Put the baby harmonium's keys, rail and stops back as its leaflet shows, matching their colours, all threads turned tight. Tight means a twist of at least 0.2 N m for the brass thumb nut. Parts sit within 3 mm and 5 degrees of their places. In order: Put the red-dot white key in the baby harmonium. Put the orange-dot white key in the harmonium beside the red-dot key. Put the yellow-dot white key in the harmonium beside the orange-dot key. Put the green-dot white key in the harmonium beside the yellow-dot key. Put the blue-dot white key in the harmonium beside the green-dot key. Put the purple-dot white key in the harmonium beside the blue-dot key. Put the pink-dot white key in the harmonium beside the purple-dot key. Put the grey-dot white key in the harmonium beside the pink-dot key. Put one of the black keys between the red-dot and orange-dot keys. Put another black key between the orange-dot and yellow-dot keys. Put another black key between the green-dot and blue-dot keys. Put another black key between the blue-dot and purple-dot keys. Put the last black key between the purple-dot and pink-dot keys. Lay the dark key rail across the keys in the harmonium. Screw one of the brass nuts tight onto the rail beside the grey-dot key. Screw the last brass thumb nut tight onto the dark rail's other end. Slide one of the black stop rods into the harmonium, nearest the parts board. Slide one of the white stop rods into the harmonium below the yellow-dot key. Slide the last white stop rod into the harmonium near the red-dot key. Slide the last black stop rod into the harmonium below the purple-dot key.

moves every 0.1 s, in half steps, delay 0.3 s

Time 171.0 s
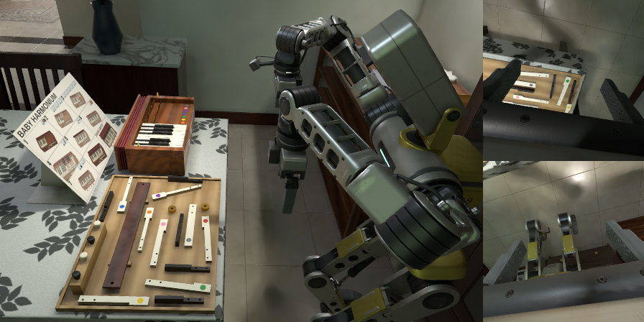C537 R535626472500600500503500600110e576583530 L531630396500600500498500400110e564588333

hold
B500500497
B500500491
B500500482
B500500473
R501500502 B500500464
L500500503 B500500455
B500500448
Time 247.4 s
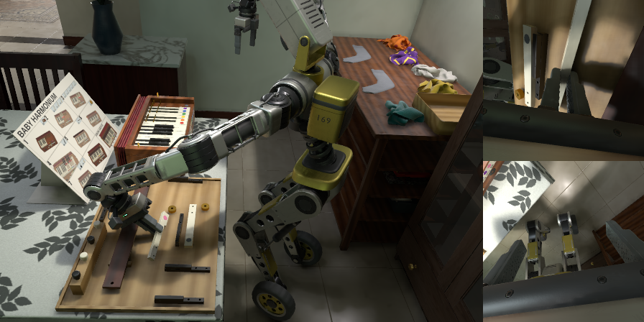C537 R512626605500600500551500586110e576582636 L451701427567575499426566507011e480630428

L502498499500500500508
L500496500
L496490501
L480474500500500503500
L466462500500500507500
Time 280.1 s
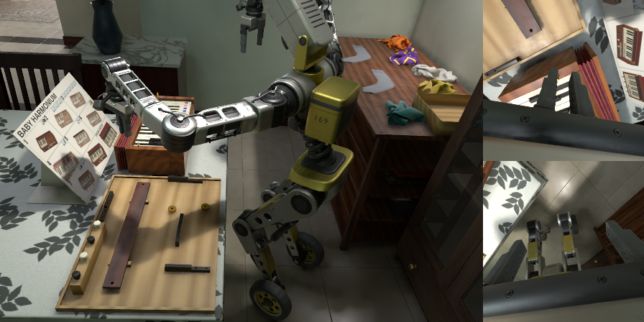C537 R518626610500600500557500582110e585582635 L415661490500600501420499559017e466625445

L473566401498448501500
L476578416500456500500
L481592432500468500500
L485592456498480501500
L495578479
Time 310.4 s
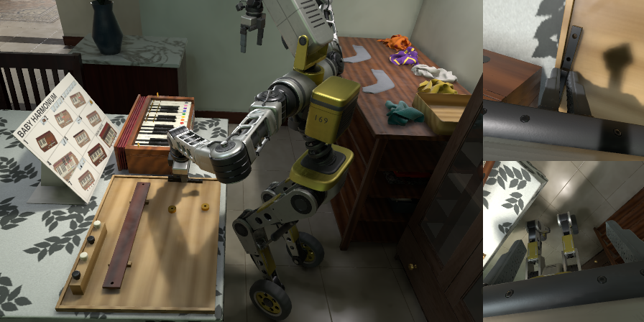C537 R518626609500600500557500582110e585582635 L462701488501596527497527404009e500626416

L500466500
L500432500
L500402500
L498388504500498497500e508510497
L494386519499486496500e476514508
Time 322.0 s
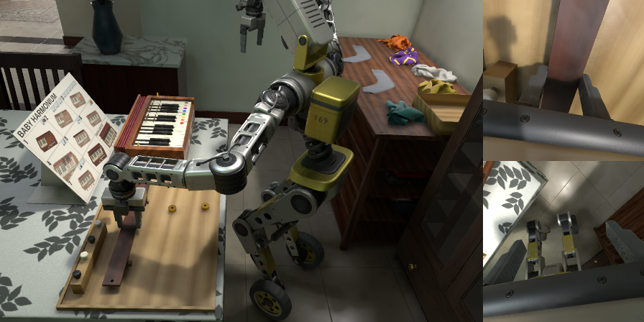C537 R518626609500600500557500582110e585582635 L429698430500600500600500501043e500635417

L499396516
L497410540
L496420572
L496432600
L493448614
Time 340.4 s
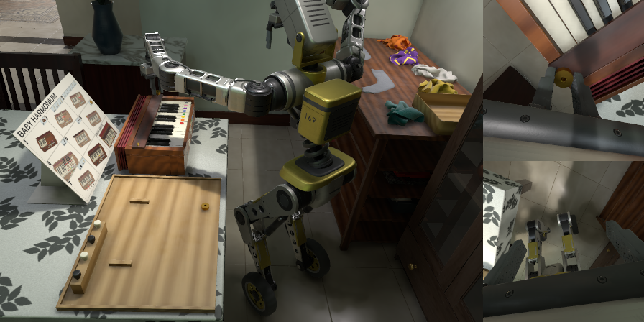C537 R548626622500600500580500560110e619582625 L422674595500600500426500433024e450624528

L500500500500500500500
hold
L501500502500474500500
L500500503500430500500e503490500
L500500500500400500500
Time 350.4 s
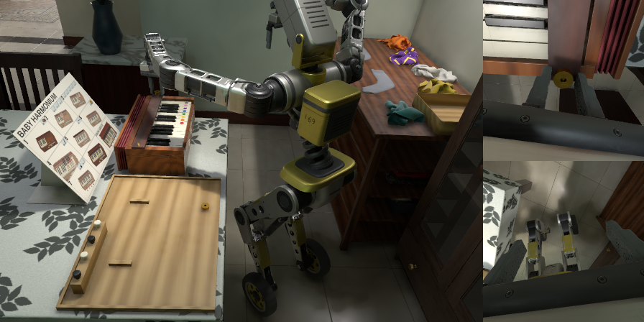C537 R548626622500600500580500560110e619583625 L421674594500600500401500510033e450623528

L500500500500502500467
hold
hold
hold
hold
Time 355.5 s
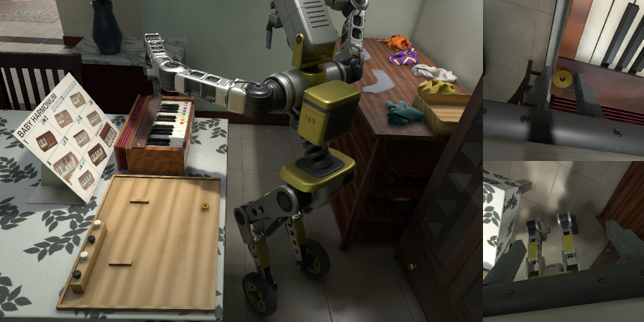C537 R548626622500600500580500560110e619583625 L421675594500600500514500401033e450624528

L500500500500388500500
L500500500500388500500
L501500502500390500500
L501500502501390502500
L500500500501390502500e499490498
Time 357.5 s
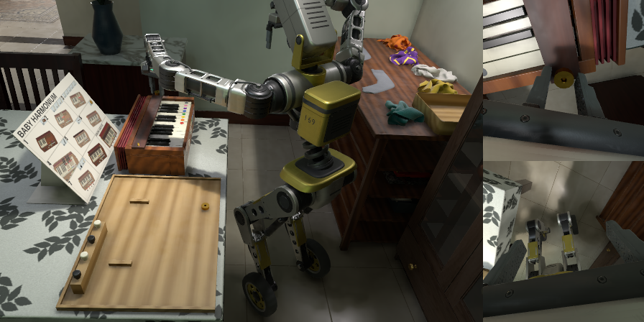C537 R548626622500600500580500560110e619583624 L422675594500600500406500533033e450623528

hold
L500500500500500500467
hold
hold
hold
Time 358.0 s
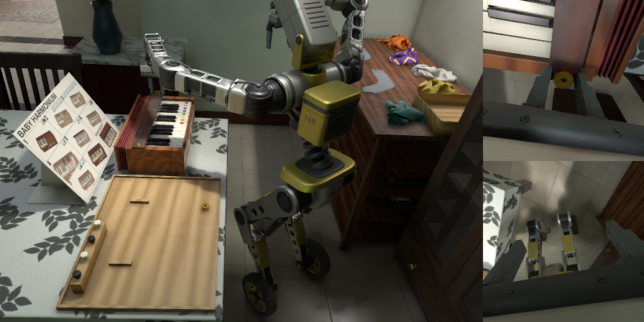C537 R548626622500600500580500560110e619583624 L422675594500600500400500506033e450623528

L500500500500526500500
L500500500500570500500
L500500500500600500500
L500500500500610500500
L500500500500610500500
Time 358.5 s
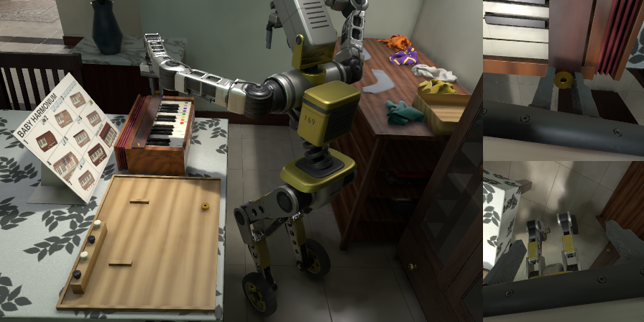C537 R548626622500600500580500560110e619583624 L421675594500600500402500521024e450623528

L502500499500610500500
L502500499500610500500
L502500499500612500500
L502500499500612500500
L502500499500610500500
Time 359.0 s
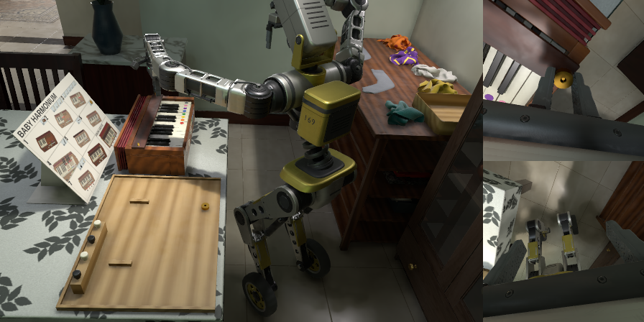C537 R548626622500600500580500560110e619583624 L421675595500600500469500595024e450624528

L502500499498610501500
L502500499498610501500
L500500497500610500500
L500500497500610500500
L500500497498610501500
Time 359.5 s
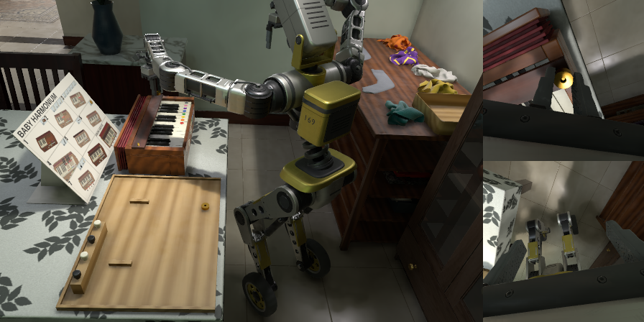C537 R548626622500600500580500560110e619583624 L421675595500600500575500566024e450624528

L500500497498610501500
L500500497498612501500
L500500497498612501500e500490500
L499500496498610501500
L498500497498610501500
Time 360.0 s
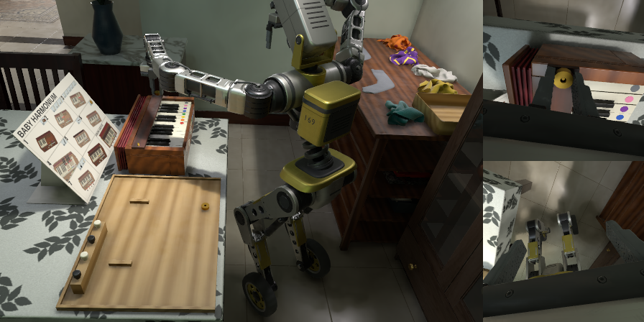C537 R548626622500600500580500560110e619583624 L422675595500600500598500478024e450625528

L498500497498610501500
L499500498498610501500
L499500498498610501500
L499500498500610500500
L499500498500610500500
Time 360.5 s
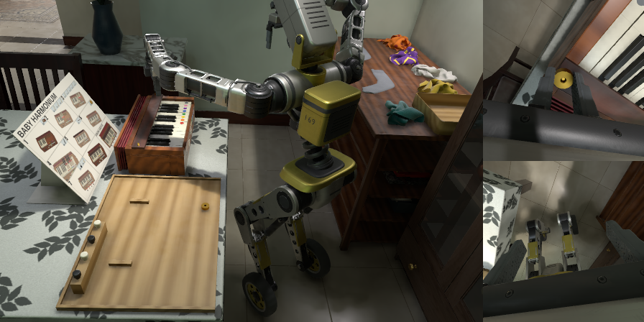C537 R548626622500600500580500560110e619583625 L422675595500600500528500404024e450624528

L499500498500610500500
L499500498500586500500
L497500500500540500500
L498500501500510500500
hold
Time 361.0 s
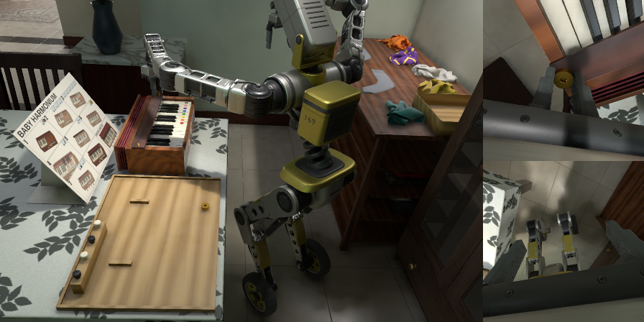C537 R548626622500600500580500560110e619583625 L422675594500600500432500426024e450624528

hold
L499500498500498500510
L499500498500498500509
L500500500
hold
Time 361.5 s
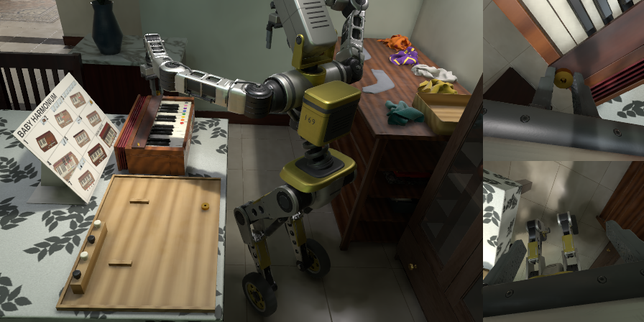C537 R548626622500600500580500560110e619583625 L422675594500600500425500434025e450624528

L501500502500474500500
L500500500500430500500
L500500500500400500500
L500500500500390500500
L500500500500388500500
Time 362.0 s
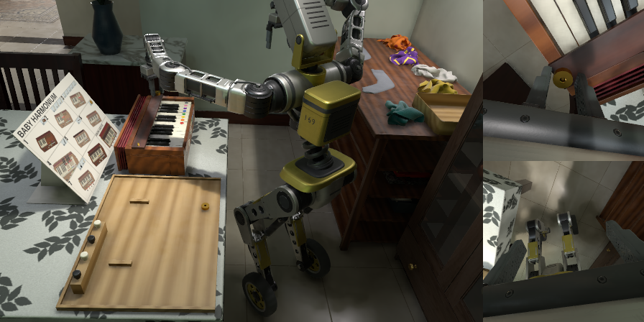C537 R548626622500600500580500560110e619583625 L422675594500600500437500423033e450624528

L500500500500388500500
L500500500500388500500
L500500500500388500500
L500500500500388500500
L500500500500388500500
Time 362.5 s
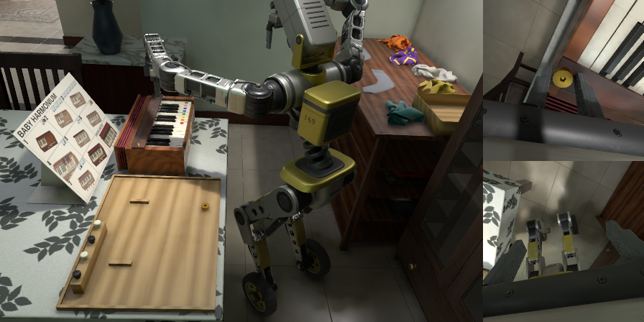C537 R548626622500600500580500560110e619583625 L421675594500600500536500407033e450624528

L500500500500388500500
L500500500500388500500
L500500500500388500500e500490500
L500500500500388500500
L500498500500388500500
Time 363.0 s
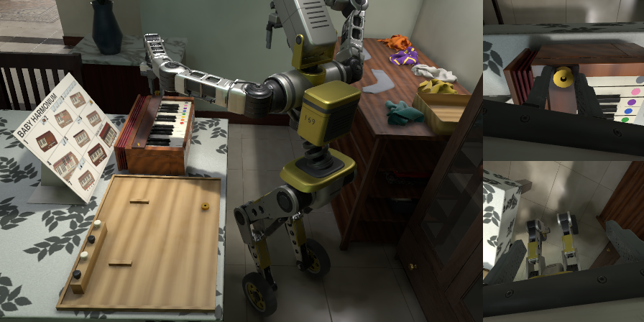C537 R548626622500600500580500560110e619583625 L421675594500600500599500487033e450625528

L500500500500388500500
L500500500500388500500
L500500500500388500500
L500500500498388501500
L500500500498388501500
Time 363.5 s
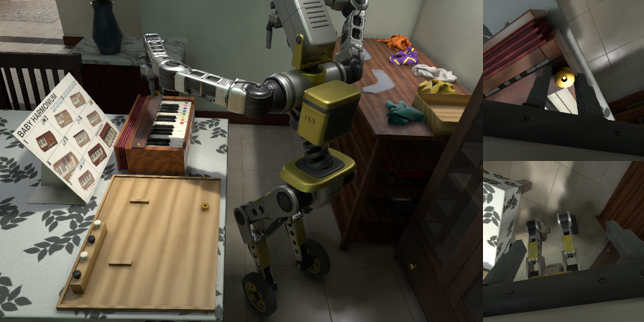C537 R548626622500600500580500560110e619583625 L422675594500600500559500581033e450623528

L500500500500388500500
L500500500501388502500
L500500500500414500500
L500500500500460500500
hold
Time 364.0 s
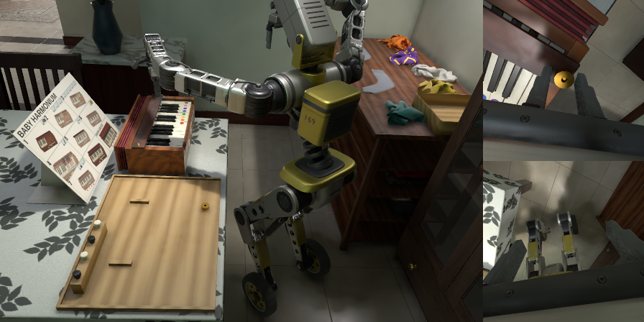C537 R548626622500600500580500560110e619583625 L421675594500600500457500590033e450623528

hold
L500500500500500500495
hold
L500500500500500500495
hold
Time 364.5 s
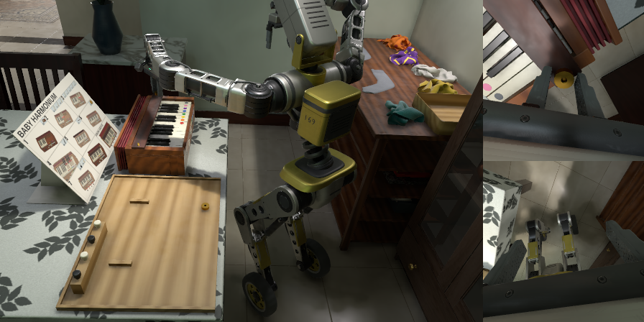C537 R548626622500600500580500560110e619583625 L422675594500600500433500574032e450623528

L502500499500502500495
hold
L502500499499508498495
L502500499499544498500
L502500499500582500500
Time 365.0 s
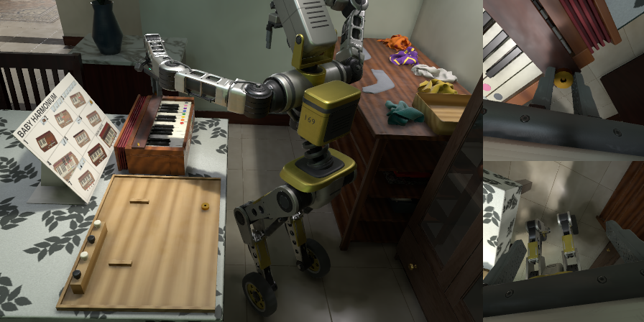C537 R548626622500600500580500560110e619583625 L421675594499600500433500575024e450623528

L502500499500598500500
L502500499499602498500
L502500499499604498500
L502500499500604500500
L502500499498604501500
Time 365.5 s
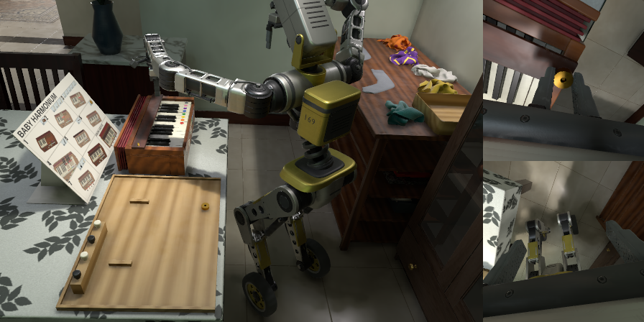C537 R548626622500600500580500560110e619583625 L421675595500600500488500599024e450624528

L502500499498604501500
L500500497499604498500
L500500497499604498500
L500500497498604501500
L500500497498604501500
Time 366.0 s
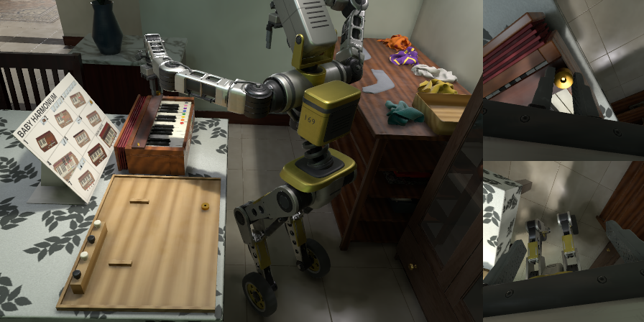C537 R548626622500600500580500560110e619583625 L421675595500600500582500557024e450624528

L500500497500602500500
L500500497498602501500
L500500497498604501500
L500500497498598501500
L499500498500560500500
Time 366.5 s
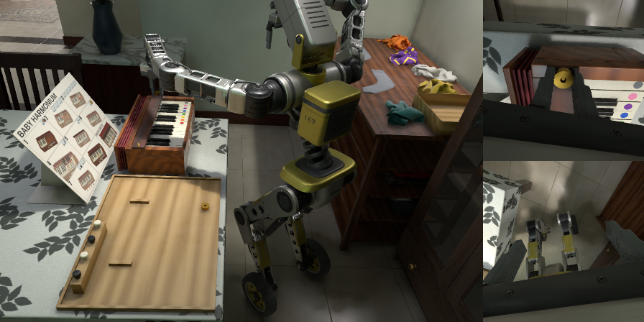C537 R548626622500600500580500560110e619583625 L422675595500600501596500473024e450624528

L499500498499520498500
hold
hold
L499500498498540501500
L499500498498578501500
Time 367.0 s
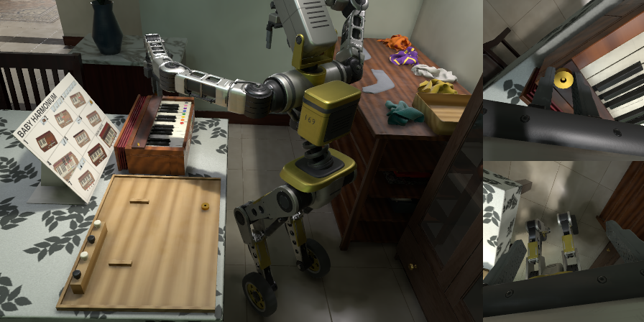C537 R548626622500600500580500560110e619583625 L422675595500600500567500426024e450625528

L499500498500590500500
L499500498500592500500
L499500498500594500500
L502500499498594501500
L502500499498592501495
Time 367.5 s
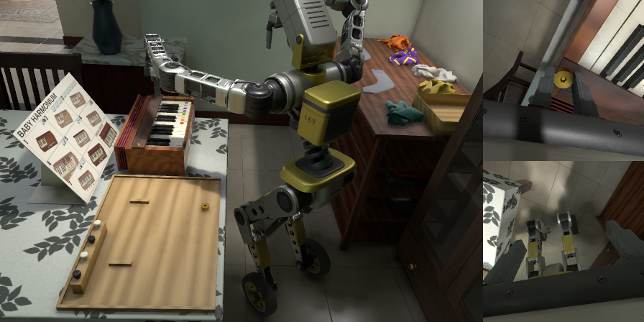C537 R548626622500600500580500560110e619583625 L421675595500600500519500402025e450625528

L500500497499586498495
L499500498499554498500
hold
L499500498500504500495
hold
